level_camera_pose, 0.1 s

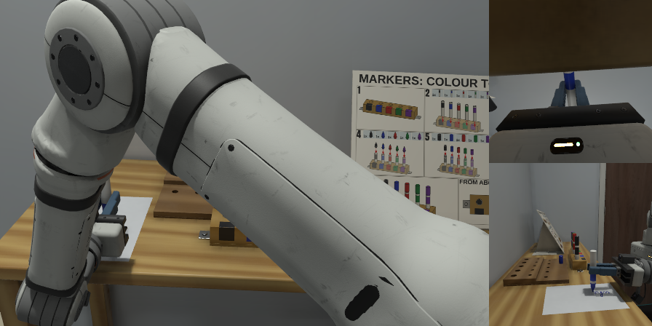R -220 389 656, 4 -7 100, -100 1 4, 17. Base. Camera 463, 2 43 90, 100 -4 0
R445597414504493600400501504017 B500500500

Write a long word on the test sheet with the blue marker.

R443597415504493600400501504000
